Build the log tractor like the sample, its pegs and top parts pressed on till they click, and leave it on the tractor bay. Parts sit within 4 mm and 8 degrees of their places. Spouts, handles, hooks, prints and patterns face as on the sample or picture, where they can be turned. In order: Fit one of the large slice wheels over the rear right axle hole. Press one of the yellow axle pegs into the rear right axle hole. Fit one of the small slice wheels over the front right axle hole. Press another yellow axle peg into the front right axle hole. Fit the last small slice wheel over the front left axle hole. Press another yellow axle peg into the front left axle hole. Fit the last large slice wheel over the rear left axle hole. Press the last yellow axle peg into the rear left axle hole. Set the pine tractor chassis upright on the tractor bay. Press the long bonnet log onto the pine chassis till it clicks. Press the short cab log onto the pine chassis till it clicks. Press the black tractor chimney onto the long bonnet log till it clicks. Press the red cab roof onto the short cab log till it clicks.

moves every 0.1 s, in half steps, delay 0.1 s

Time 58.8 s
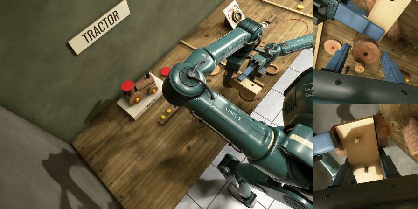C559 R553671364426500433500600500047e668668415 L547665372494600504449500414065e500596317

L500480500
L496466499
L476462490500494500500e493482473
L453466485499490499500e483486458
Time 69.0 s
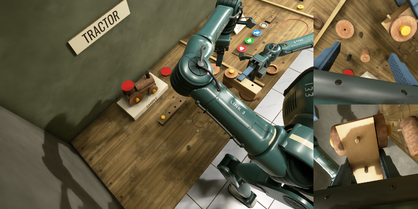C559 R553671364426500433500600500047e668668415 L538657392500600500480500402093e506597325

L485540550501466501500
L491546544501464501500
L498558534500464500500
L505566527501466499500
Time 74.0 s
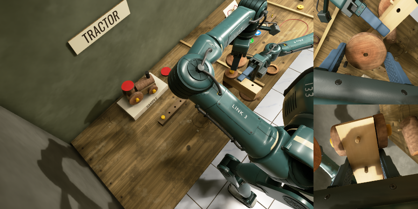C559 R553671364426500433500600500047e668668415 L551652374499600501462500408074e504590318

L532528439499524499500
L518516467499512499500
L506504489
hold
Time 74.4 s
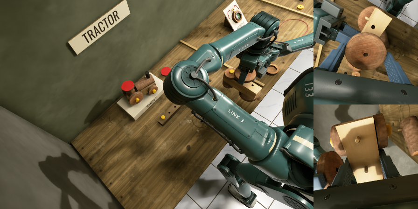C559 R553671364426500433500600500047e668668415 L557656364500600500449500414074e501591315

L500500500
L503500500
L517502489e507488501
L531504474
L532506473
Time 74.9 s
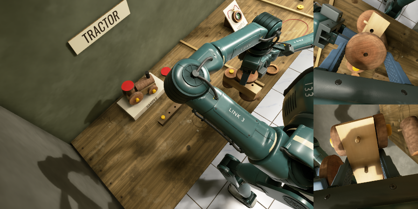C559 R553671364426500433500600500047e668668415 L559656362500600500449500414074e502591315

L525508480
L517514486
L511518491
L506522494
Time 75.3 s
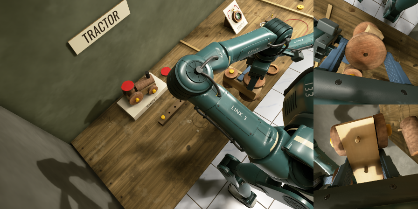C559 R553671364426500433500600500047e668668415 L564659358500600500449500414074e503589317

L501522499
L500522500
L500522500
L500514500
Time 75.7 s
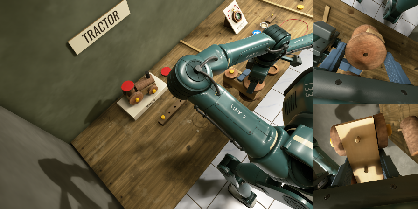C559 R553671364426500433500600500047e668668415 L565664357500600500449500414074e503591318

hold
hold
L500500500500500500514
L500498500
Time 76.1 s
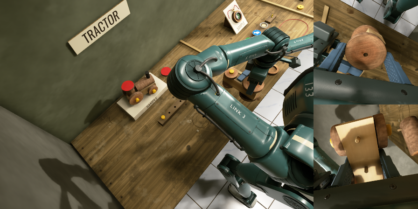C559 R553671364426500433500600501047e668668415 L565665357500600500449500414075e503592319

hold
L500494500
L500480500
L496466499
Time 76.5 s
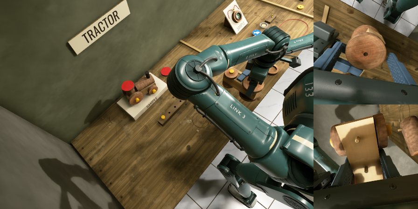C559 R553671364426500433500600500047e668668415 L565664357500600500449500414088e503592319

L472460495500496500500
L443462492500490500500e471488444
L414480488500486500500e458500428
L399502486500484500500
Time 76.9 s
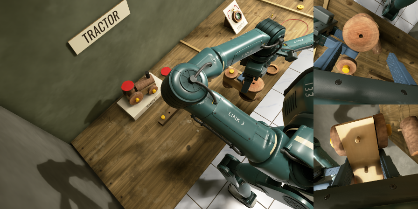C559 R553671364426500433500600500047e668668415 L556656356500600500453500411088e500589312

L395516484500484500500
L395522484499482501500
L397530486499482501500
L398540487500482503500e474532438
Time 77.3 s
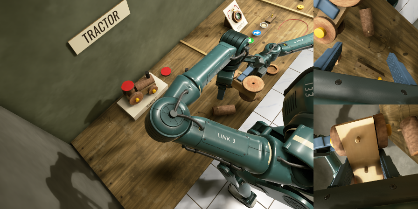C559 R553671364426500433500600500047e668668415 L533659353500600500465500406088e490595295

L404546487501482501500e480532444
L407548487500482500500e482534449
L405552485499484501500
L404552487500484503500
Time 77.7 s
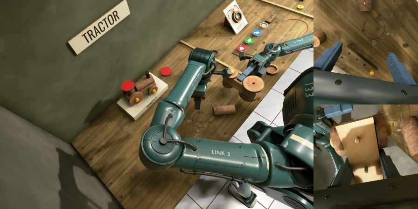C559 R553671364426500433500600500047e668668415 L512670350501600500478500402088e485603282

L405552488501482501500
L407552487500482500500
L407552487499482501500
L409552487500484503500
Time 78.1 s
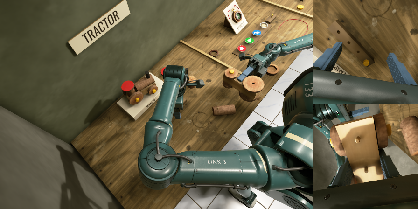C559 R553671364426500433500600500047e668668415 L491682347501600500491500400088e483611274

L422544488501486501500e497518492
L436534491500488500500e499510499
L465518496
hold
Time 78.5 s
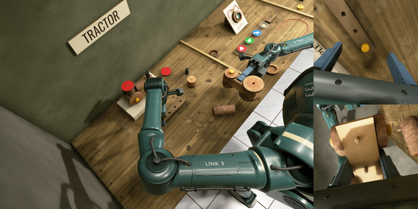C559 R553671364426500433500600500047e668668415 L476691344501600500501500400088e482615272

hold
hold
hold
hold
L501514501501498501460
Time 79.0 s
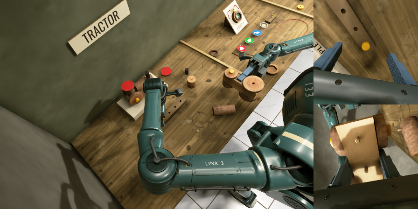C559 R553671364426500433500600500047e668668415 L475691344500600500501500400088e482616273

L501530501501498501460
L503534500500500500460
L501528499500500500460
L500516500500500500464
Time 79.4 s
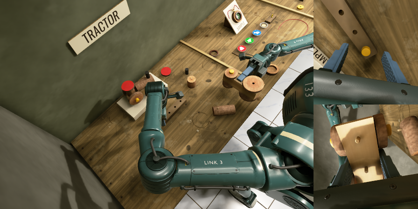C559 R553671364426500433500600500047e668668415 L476696345500600500502500400061e482618273

L500506500
hold
hold
hold
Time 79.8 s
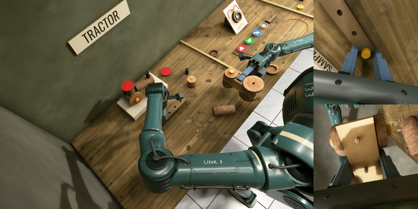C559 R553671364426500433500600500047e668668415 L476698344500600500502500400029e481619274

hold
L500500500500500500471
hold
hold
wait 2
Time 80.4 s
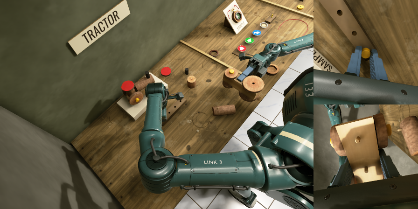C559 R553671364426500433500600500047e668668415 L476698344500600500502500400017e481619274

hold
L500494500
L500482500
L500468500
L500460500
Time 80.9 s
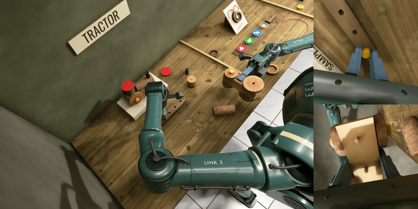C559 R553671364426500433500600500047e668668415 L476695345500600500502500400016e482618273

L513450501500502500500
L534438505500506500500
L558434509500510500500
L581442512499514499500e506466511
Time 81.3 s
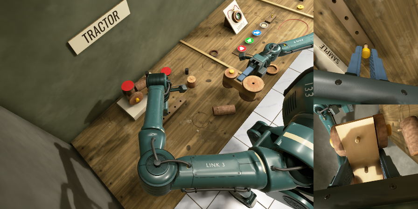C559 R553671364426500433500600500047e668668415 L481683345499600501499501400016e482614272

L593450513499516499500
L596452513500518500500
L598452515500518500500
L596452513499518499500
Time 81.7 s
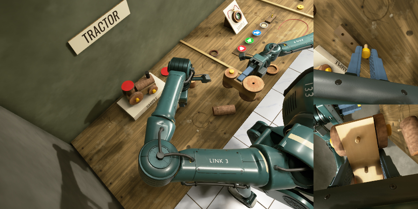C559 R553671364426500433500600500047e668668415 L501672348499600500486500401016e483607275

L596450513500518497500e515462542
L596450513500518497500
L598450515500518500500
L596452513500516500500
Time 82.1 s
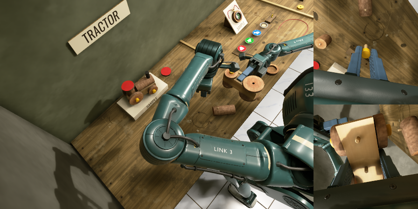C559 R553671364426500433500600500047e668668415 L522661351500600500472500404016e486599284

L596454513500516497500
L598456515500518497500e536458558
L602466516500518497500
L605480516500518500500
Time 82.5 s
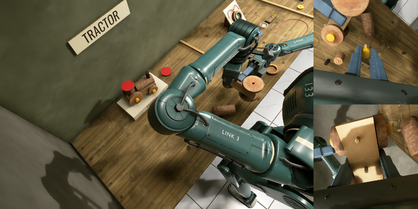C559 R553671364426500433500600500047e668668415 L543651354500600500460500408016e493591297

L596494513500518500500
L582502510500514497500
L557504508500508497500
L527502504e517492517
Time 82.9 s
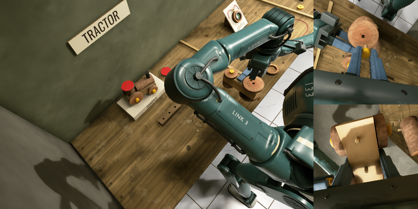C559 R553671364426500433500600500047e668668415 L563650357500600499450500414016e502586312

hold
hold
hold
hold
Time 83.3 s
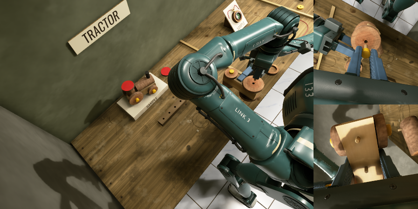C559 R553671364426500433500600500047e668668415 L565650357501600499449500414016e505585314

L501516499
L503532497
L500530500
L496520501
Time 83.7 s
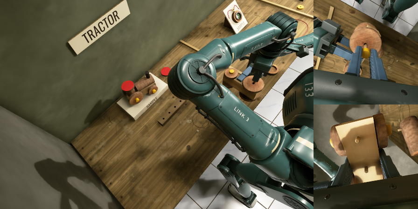C559 R553671364426500433500600500047e668668415 L565654357500600499449500414016e504586315

L500514500
L503514500
L500514500
L497516500
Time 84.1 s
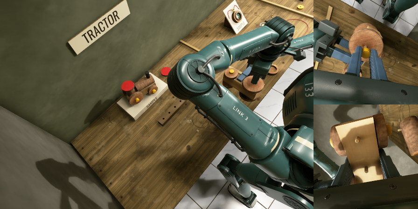C559 R553671364426500433500600501047e668668415 L565657357501600499449500414016e504588316

L497524500
L501532499
L501524499
hold
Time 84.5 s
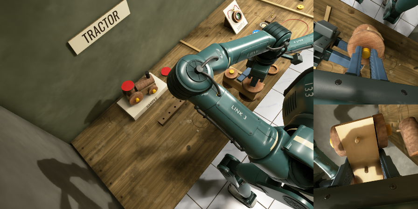C559 R553672364426501433500600501047e668668415 L565662357501600500449500414016e503590317

hold
hold
L500510500
L500516500
L499516499
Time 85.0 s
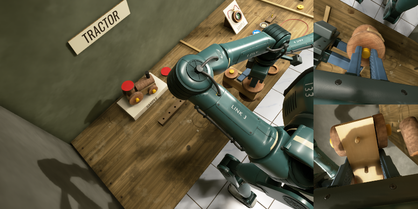C559 R553671364426501433500600501047e668668415 L565663357501600500449500414016e503590318

hold
L499504499
L499494499e503492497
hold
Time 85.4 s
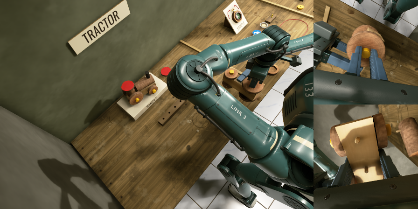C559 R553672364426501433499600502047e668668415 L565663357501600500449500414016e503591318

hold
L500502500
hold
L500502500500502500515
hold
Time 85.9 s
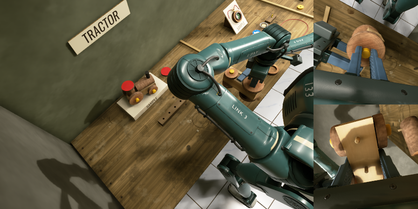C559 R553671364426500433500600501047e668668415 L565662357501600499449500414016e504590318

L499504501
L500502500
L500498500
L500488500
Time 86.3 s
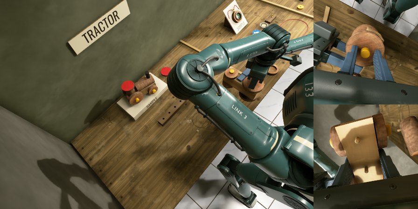C559 R553671364426500433500600501047e668668415 L565663357501600499449500414031e504590318

L496476499
L476464488
R499500499 L449460475
R486498492506500491500 L425472463
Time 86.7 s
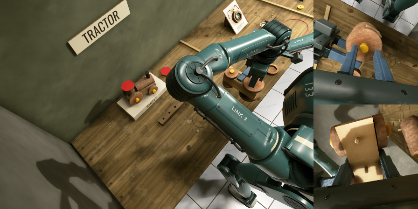C559 R553671364426500433500600500047e668668415 L563658356501600499449500414031e502589314

R474496483514500483500 L410488454e449512406
R467496482518500479500 L408498454e455518403
R466494481520500477500e428426556 L412498456500498503500
R464494479520502477500e423418550 L416500457
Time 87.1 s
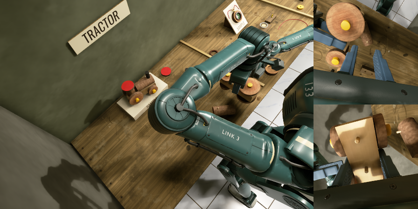C559 R548671361427514433510599509047e660660423 L544654347501600500449500414031e492591294

R464492479520502477500e417416539 L415498458
R464492479521500476500 L413498457
R464498479522500474500 L410500454
R462504479524502473500 L405500452
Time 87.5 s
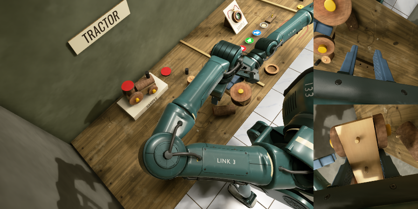C559 R541670356431537438527593525047e642643431 L526654338501600500449500414031e486598274

R463508478522502471500e408464494 L402498452
R466512478521502473500e409464487 L403498453
R467518476522502474500e409468478 L403500453
R470522476522502474500e411468471 L405500452499500501500
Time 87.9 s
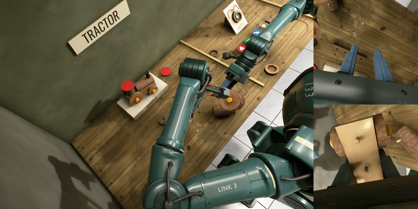C559 R533672351441561447545579540047e622635430 L505654327501600500449501414031e486607255

R471526475524500473500e411466466 L402500452
R471530475524500473500e410470457 L408500454
R471530475524500473500e413472451 L423500461
R473530476522500471500e420472444 L446498472
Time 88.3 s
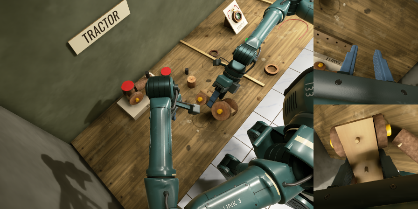C559 R526678345455580461560560553047e602628423 L485654316501600500449501414031e490614243

R476530476522500474500e426482441 L476498488
R474530475522500474500e426484430 L493500499
R474530478522502474500e431490427
R474528478524502473500
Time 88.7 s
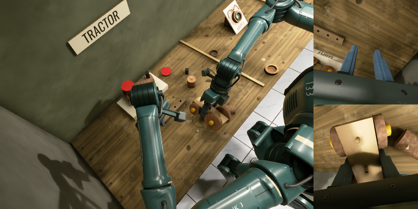C559 R520685340473593476570536561047e585623409 L477654313501600500449500414031e490615241

R474526475524500473500
R476526476521500476500
R477520480518500479500
R484522487513500484500
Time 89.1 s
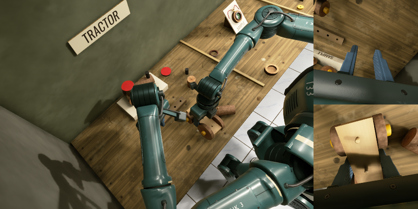C559 R515692335493600494575510565047e572624390 L477654313501600500449500414031e490614241

R493528493507500493500
R499530499
R501526501
R500520500
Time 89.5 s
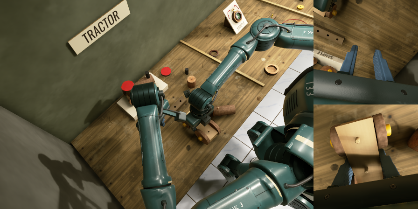C559 R513698333500600500576500565047e568627382 L477654313501600500449500414031e490614241

R500516500
R500512500e499514499
Re501512504
Le501500499
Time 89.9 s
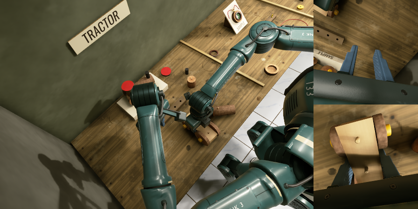C559 R513701333500600500576500565047e568629381 L477654313500600500449500414031e490614241

hold
L500498500
hold
hold
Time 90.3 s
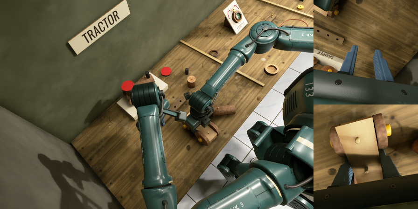C559 R513701333499600500576501565047e568629381 L478654313500600500449500414031e491614241

R500504500500500500515
R500502500
hold
R500492500
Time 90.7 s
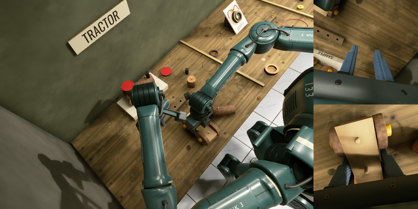C559 R513702333500600500576500566059e568629381 L477654313501600500449500414031e491614241

R500468500
R500442500
R501416501
R501404501
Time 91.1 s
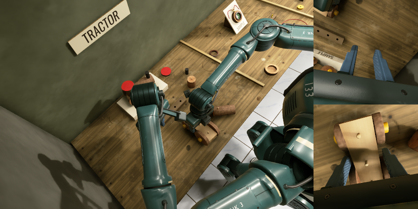C559 R513695333499600500576501566062e568626382 L477654313501600500449500414031e491614241

R500410500
R499430499
R500462500
R500488500
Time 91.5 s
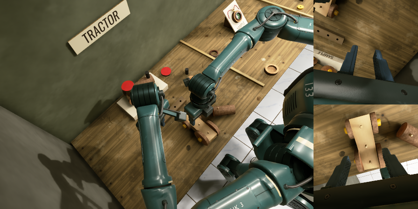C559 R513676333499600500576501566062e569616383 L477654313501600500449500414031e491614241

hold
R500500500
B500500501
B503500511
B508499527
